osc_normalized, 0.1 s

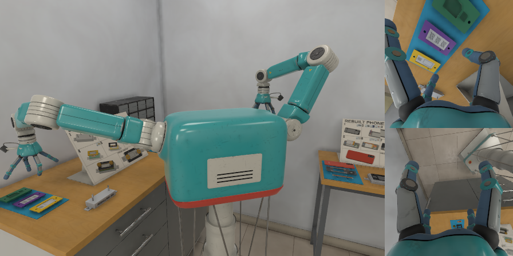R 319 -344 262, 0 0 -100, 0 100 0, 126, tips 0 -73 123, 72 0 123, 0 72 123, -72 0 123. L 244 734 120, -1 0 -100, 71 71 -1, 68, tips 0 40 123, 96 0 108, 0 -41 123, -96 0 108. Base. Camera -789 299 536, 94 -22 -26, -23 -97 -2

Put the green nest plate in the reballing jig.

[0.000, 0.000, 0.000, 0.000, 0.000, 0.000, -1.00, 0.000, 0.000, 0.000, 0.000, 0.000, 0.000, 0.000, 0.000, 0.000, 0.000, 0.000, 0.000, 0.009, 0.135, -0.071, 0.000, 0.001, 0.053, -0.08, 0.000, 0.000, 0.000, 0.000, 0.000, 0.000, 0.000, 0.000, 0.000, 0.000, 0.000, 0.000, 0.000, 0.000, 0.000]
